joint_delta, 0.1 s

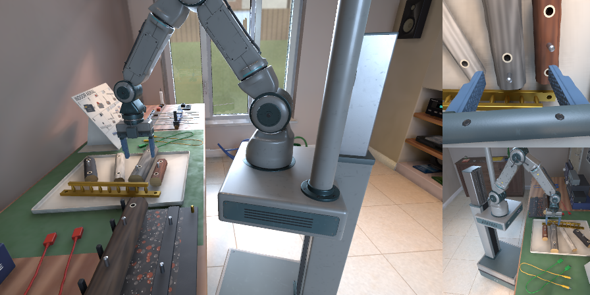R joints 4 29 10 116 -8 35 83, 508 32 109, 0 1 -100, -95 -30 0, 80. Torso joints 513. Base. Camera 30 674 461, 24 -88 -41, -97 -26 -2

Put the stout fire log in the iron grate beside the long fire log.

R554531492460501505438500 B500500500
